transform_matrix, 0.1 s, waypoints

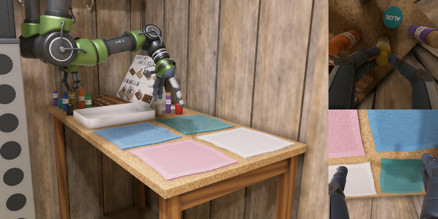R 399 -280 948, 17 0 -98, 0 100 0, 126, tips 0 -75 146, 12 74 147, -12 74 147. L 288 473 898, 0 0 -100, -49 87 0, 12, tips 0 15 145, 12 -14 146, -12 -14 147. Base. Camera -261 -1185 1167, 56 80 -22, 82 -58 1
right matrix: -0.985 -0.002 0.174 0.399 -0.002 1.000 0.000 -0.280 -0.174 -0.001 -0.985 0.948; gripper: 0.126; thumb: 0.000 -0.075 0.146; index: 0.012 0.074 0.147; middle: -0.012 0.074 0.147
left matrix: -0.872 -0.489 0.002 0.288 -0.489 0.872 -0.002 0.473 0.000 -0.003 -1.000 0.898; gripper: 0.012; thumb: 0.000 0.015 0.145; index: 0.012 -0.014 0.146; middle: -0.012 -0.014 0.147
base: 0.000 0.000 0.000

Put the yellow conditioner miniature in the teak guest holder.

right matrix: -0.985 -0.002 0.173 0.399 -0.002 1.000 -0.002 -0.280 -0.173 -0.002 -0.985 0.948
left matrix: -0.875 -0.484 -0.007 0.290 -0.484 0.875 -0.001 0.473 0.007 0.003 -1.000 0.917; gripper: 0.000; thumb: 0.000 0.007 0.141; index: 0.012 -0.006 0.143; middle: -0.012 -0.007 0.144
